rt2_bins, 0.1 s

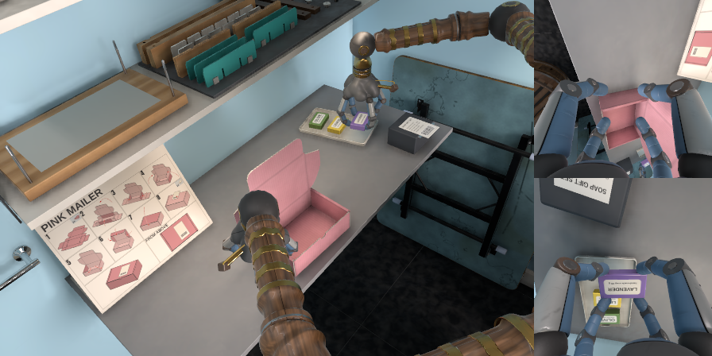R 576 -635 1001, 0 0 -100, 83 56 0, 73, tips 0 -47 178, 47 -2 178, -2 46 178, -48 1 178. L 742 45 1057, 21 -31 -93, 96 25 13, 79, tips 0 50 179, 50 0 179, 0 -49 179, -49 0 179. Base. Camera 426 672 1940, 29 -68 -67, -95 -28 -13

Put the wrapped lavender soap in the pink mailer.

0 125 145 130 128 128 138 179 128 128 128 128 128 128 128 128 128 128 128 128 128 128 128 128 128 128 151 128 128 128 128 128 128 128 128 128 128 128 128 128 128 128
